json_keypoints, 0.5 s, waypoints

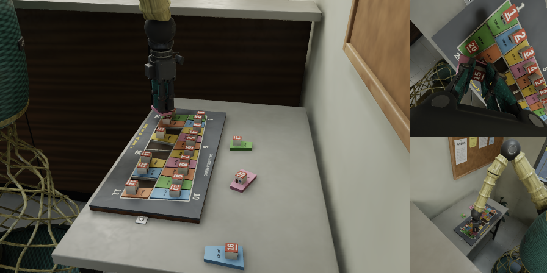R 582 -73 87, 0 0 -100, 29 -96 0, 23. Base. Camera 457 -1090 541, 22 84 -49, 97 -24 1
{"arm": {"points": [582.6, -73.1, 206.6, 575.8, -52.4, 86.6, 588.2, -93.6, 86.6]}, "base": [0.0, 0.0, 0.000]}

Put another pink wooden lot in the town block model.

{"arm": {"points": [559.2, -144.2, 207.3, 564.3, -135.8, 87.3, 552.6, -152.3, 87.4]}, "base": [0.1, 0.0, 0.000]}
